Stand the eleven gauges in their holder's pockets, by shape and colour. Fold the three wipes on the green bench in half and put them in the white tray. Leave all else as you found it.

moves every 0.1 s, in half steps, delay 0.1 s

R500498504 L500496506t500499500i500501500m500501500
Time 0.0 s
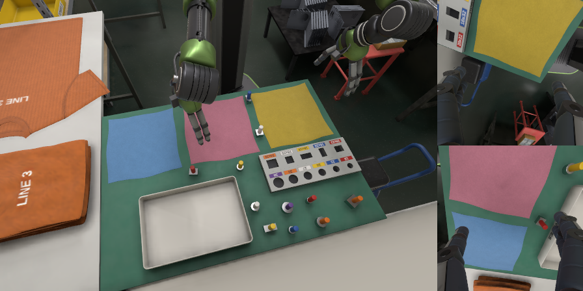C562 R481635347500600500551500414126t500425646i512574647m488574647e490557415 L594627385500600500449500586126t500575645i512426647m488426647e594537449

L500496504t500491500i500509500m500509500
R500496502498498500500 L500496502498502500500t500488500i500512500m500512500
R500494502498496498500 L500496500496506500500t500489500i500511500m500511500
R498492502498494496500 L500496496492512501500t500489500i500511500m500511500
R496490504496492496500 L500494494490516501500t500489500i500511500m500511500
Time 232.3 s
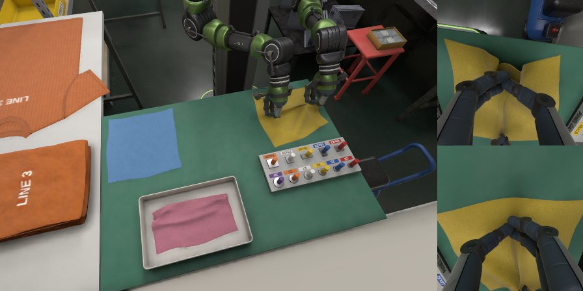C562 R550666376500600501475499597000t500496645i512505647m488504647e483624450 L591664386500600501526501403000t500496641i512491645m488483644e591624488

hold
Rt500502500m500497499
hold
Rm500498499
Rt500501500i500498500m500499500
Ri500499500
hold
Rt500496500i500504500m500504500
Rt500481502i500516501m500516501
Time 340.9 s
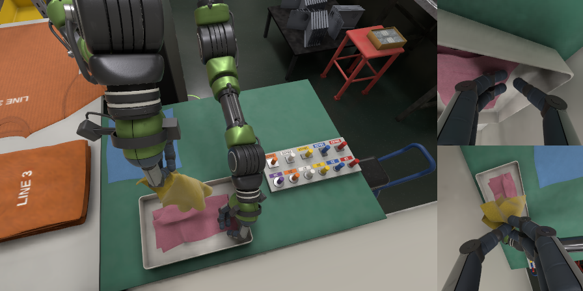C562 R476586289501600496495504600000t500494646i512505648m488503647e429580364 L507666273466588466550485414009t500513645i512488647m488488646e499601390

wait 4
Li500501499
hold
L498498502
L498494502
L498490502
L498482502
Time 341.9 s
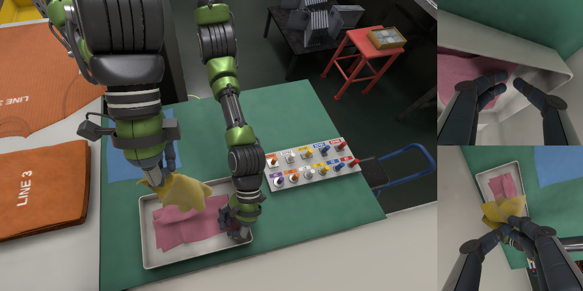C562 R476586289501600496495504600000t500494646i512505648m488503647e429580364 L507666273466588466550485414008t500513645i512489646m488488646e499601390

L498472502i500499500
L498464504500500498500
L497460508502502496500
L495460510505502492500
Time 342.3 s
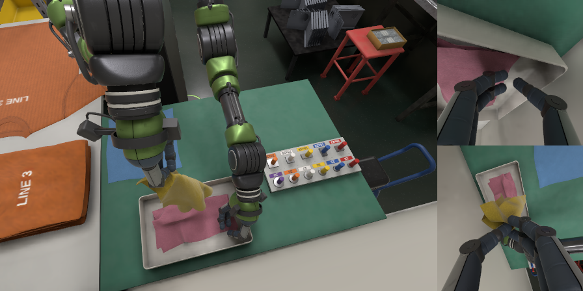C562 R476586289501600496495504600000t500494646i512505648m488503647e429580364 L507663273467588465550485414008t500513645i512488646m488488646e498602391

L493460511509502487500
L493460513511500483500
L493460515512500481500
L493460515512502481500
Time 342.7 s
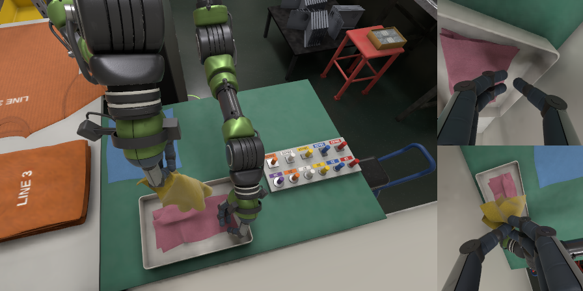C562 R476586289501600496495504600000t500494646i512505648m488503647e429580364 L507656275473591470548485413009t500513645i512488646m488488646e496603392

L493460515512502481500
L493462513513502483500
L493464513511502483500
L495470512509500487500
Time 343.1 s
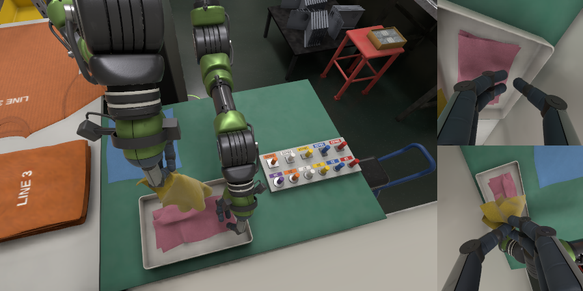C562 R476586289501600496495504600000t500494646i512505648m488503647e429580364 L506651277481595475546486412009t500513645i512488646m488488646e495603392

L495478510507500491500
L498486506504500494500
L498492504
hold
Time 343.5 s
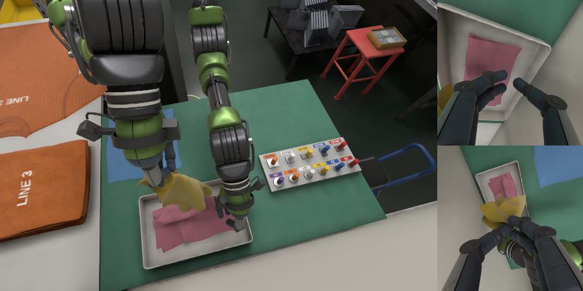C562 R476586289501600496495504600000t500494646i512505648m488503647e429580364 L506648278487597479545487412009t500513645i512488646m488488646e493603391

hold
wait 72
L498496504498500502500t500509500i500491500m500491500
R498496502 L498494506498498504500t500518500i500483500m500483500
R498494504 L499490512493496508500t500520500i500480501m500480500
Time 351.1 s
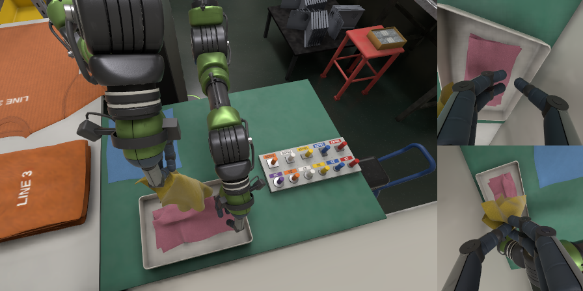C562 R476586289501600496495504600000t500494646i512505648m488503647e429580364 L506648278486597479545487411017t500518645i512484646m488484646e493603391

R498490504 L499486518491496513500
R498488504 L498482524486494519500
R498486504 L498480528484492523500i500497500
R498484504498500500500 L497476532482490527500
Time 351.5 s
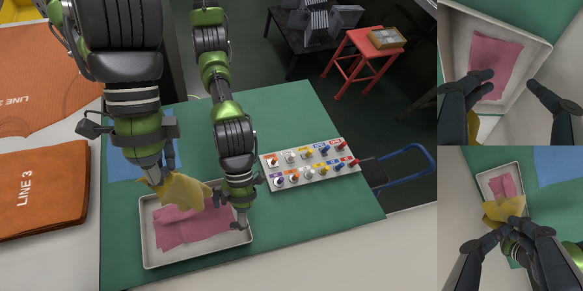C562 R476585289501600496495504600000t500494646i512505648m488503647e429580364 L506645281479594473549486414051t500535645i512467647m488467647e494607397

R498482504 L497476536480490528500
R498482504 L497474538478490530500
R498480504 L497474540478488530500
R496480504498500500500 L495474540477488532500
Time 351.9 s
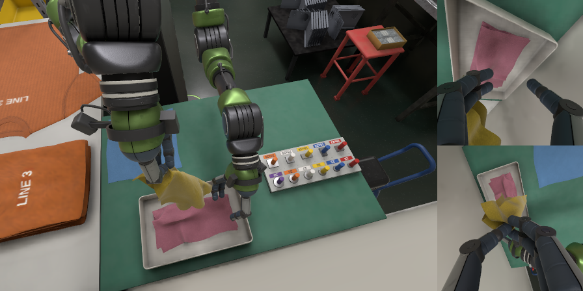C562 R476583290501600495495505600000t500494646i512505648m488503647e430579364 L505641286467586461556485419052t500535645i512466647m488466647e495612406

R496480504 L493476542477488532500
R496482504 L491478541477488532500
R498482504 L489480543475488532500
R498480504 L487482543475488532500
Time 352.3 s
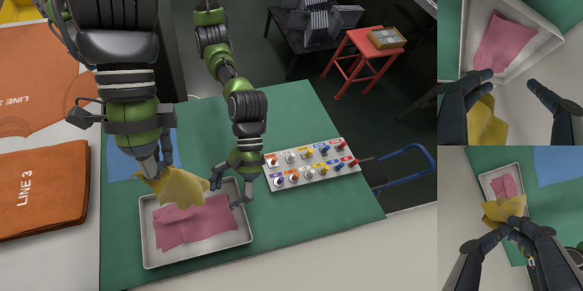C562 R476580290501600494495506600000t500494646i512505648m488503647e430578363 L504638291457575450563485424052t500535645i512466647m488466647e495616414

R498480504498500500500 L485484543475490532500
R498480504 L483486543477490534500
R498482504 L483488543477488534500
R498480502 L481490543477488532500
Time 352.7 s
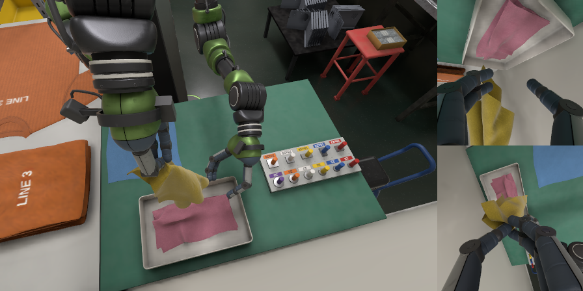C562 R476577290501600494495507600000t500494646i512505648m488503647e431577363 L502635298448559438570488430052t500535645i512466647m488466647e493620425

R496480502 L481492543475488532500
R496480502498500498500 L479492542475488532500
R496482504 L479492542477488532500
R498484504 L481494541478490530500
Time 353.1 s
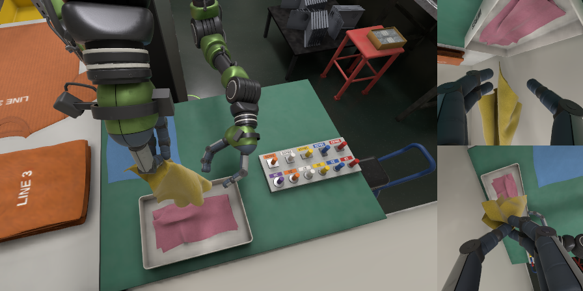C562 R476574290502600493495507600000t500494646i512505648m488503647e431575362 L498634305444539427577493437052t500535645i512466647m488466647e489623438

R498484504 L481494537480490528500
R498486504 L484496531482492525500
R498488504 L486496527484492521500
R498490502498500500500 L488496521489494515500
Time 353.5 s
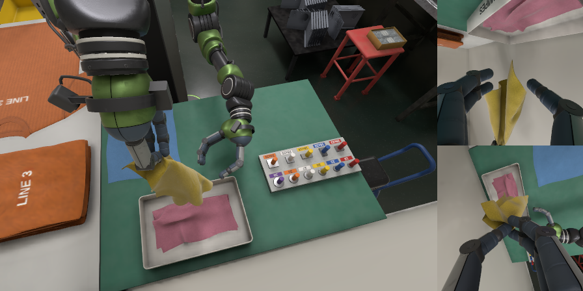C562 R476572290502600493495507600000t500494646i512505648m488503647e432574362 L496633310443523421581498441052t500535645i512466647m488466647e487624446

R496492502 L491496515491496511500
hold
hold
R498498502
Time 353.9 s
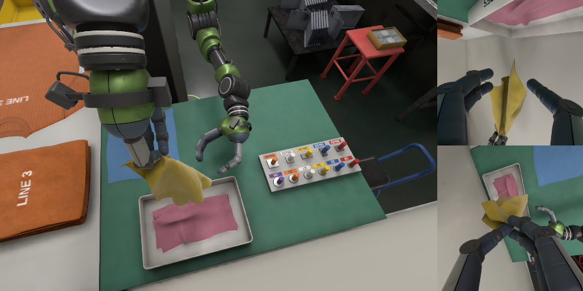C562 R476571290502600492495508600000t500494646i512505648m488503647e432574362 L495632311443518419582500442052t500535645i512466647m488466647e486624449

hold
hold
hold
hold
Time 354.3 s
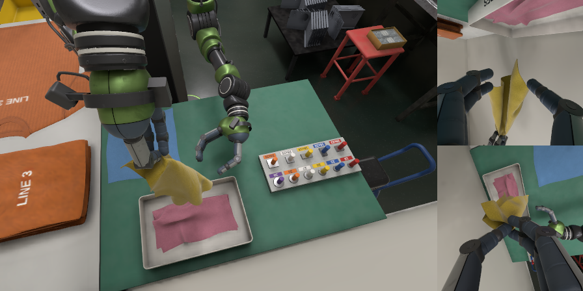C562 R476571290502600492495508600000t500494646i512505648m488503647e432574362 L495633311443517419582500442052t500535645i512466647m488466647e486624449

L496498502
hold
hold
hold
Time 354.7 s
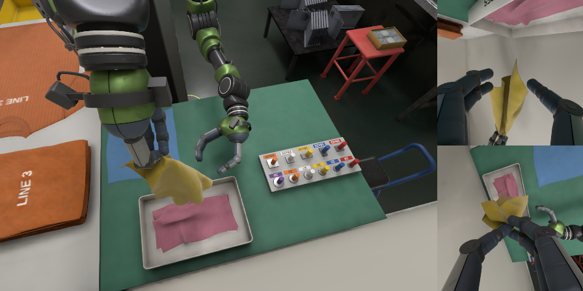C562 R476571290502600492495508600000t500494646i512505648m488503647e432574362 L495633311443517419582500442052t500535645i512466647m488466647e486624449

hold
hold
hold
hold
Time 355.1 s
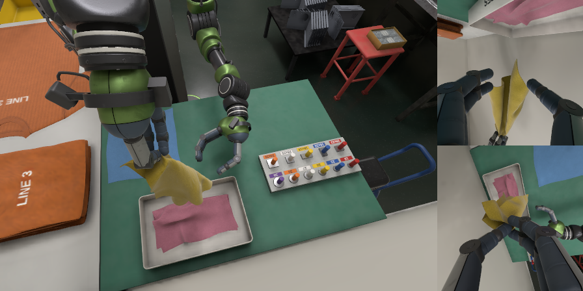C562 R476571290502600492495508600000t500494646i512505648m488503647e432574362 L495632311443517419582500442052t500535645i512466647m488466647e486624449

hold
hold
hold
hold
hold
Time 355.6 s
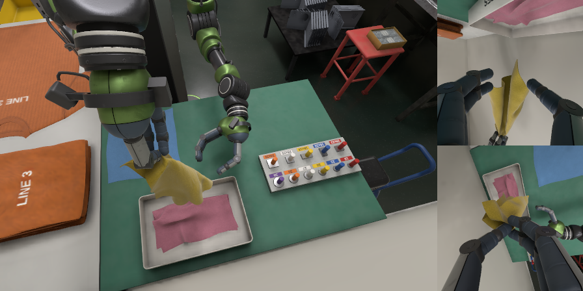C562 R476571290502600492495508600000t500494645i512505648m488503647e432574362 L495633311443517419582500442052t500535645i512466647m488466647e486624449

hold
hold
hold
hold
hold
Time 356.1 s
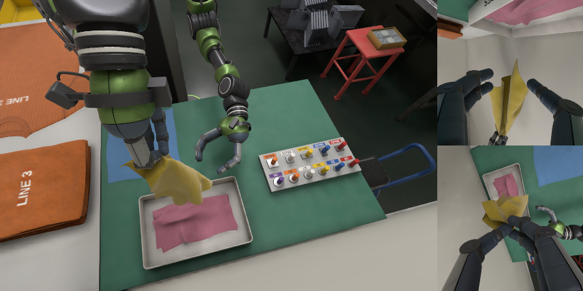C562 R476571290502600492495508600000t500494645i512505648m488503647e432574362 L495632311443517419582500442052t500535645i512466647m488466647e486624449

hold
hold
hold
hold
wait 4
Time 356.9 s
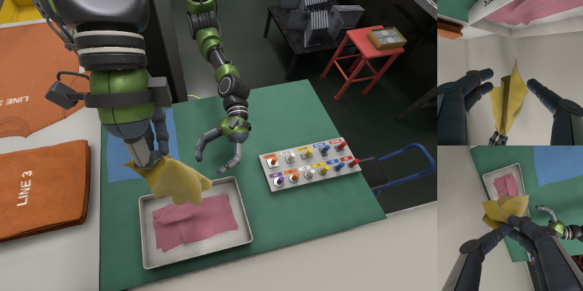C562 R476571290502600492495508600000t500494645i512505648m488503647e432574362 L495633311443517419582500442052t500535645i512466647m488466647e486624449

hold
hold
hold
hold
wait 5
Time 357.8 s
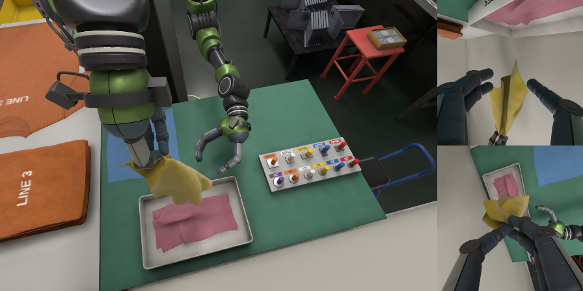C562 R476571290502600492495508600000t500494645i512505648m488503647e432574362 L495632311443517419582500442052t500535645i512466647m488466647e486624449

hold
hold
hold
hold
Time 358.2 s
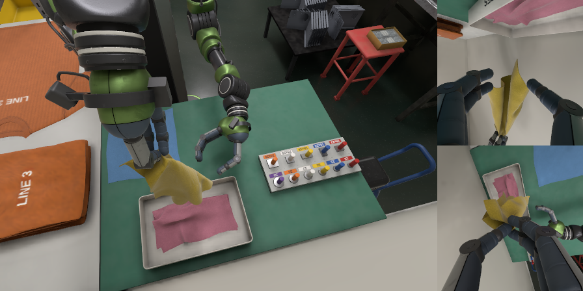C562 R476571290502600492495508600000t500494645i512505648m488503647e432574362 L495632311443517419582500442052t500535645i512466647m488466647e486624449

hold
hold
hold
hold
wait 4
